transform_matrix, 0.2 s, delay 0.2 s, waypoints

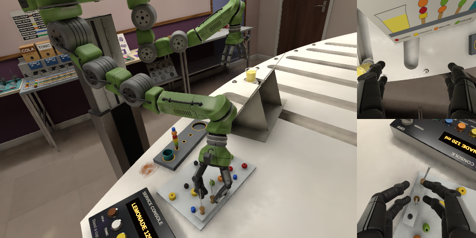R 671 -267 74, 11 -54 -84, -98 -21 1, 27, tips 19 -21 147, 18 22 147, -18 21 146, -18 -21 147. L 448 442 241, 0 0 -100, -28 -96 0, 126, tips 18 74 147, 18 -74 147, -18 -74 147, -18 74 147. Base. Camera 881 -604 595, -55 65 -52, 80 58 -14
right matrix: 0.176 -0.978 0.109 0.671 -0.819 -0.207 -0.536 -0.267 0.547 0.005 -0.837 0.074; gripper: 0.027; thumb: 0.019 -0.021 0.147; index: 0.018 0.022 0.147; middle: -0.018 0.021 0.146; ring: -0.018 -0.021 0.147
left matrix: 0.960 -0.279 0.001 0.448 -0.279 -0.960 0.001 0.442 0.001 -0.001 -1.000 0.241; gripper: 0.126; thumb: 0.018 0.074 0.147; index: 0.018 -0.074 0.147; middle: -0.018 -0.074 0.147; ring: -0.018 0.074 0.147
base: 0.000 0.000 0.000

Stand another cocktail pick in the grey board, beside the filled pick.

right matrix: 0.176 -0.978 0.110 0.670 -0.824 -0.207 -0.527 -0.267 0.538 0.002 -0.843 0.052; thumb: 0.019 -0.022 0.147; ring: -0.018 -0.020 0.146
left matrix: 0.963 -0.269 0.003 0.447 -0.269 -0.963 0.001 0.442 0.003 -0.002 -1.000 0.242
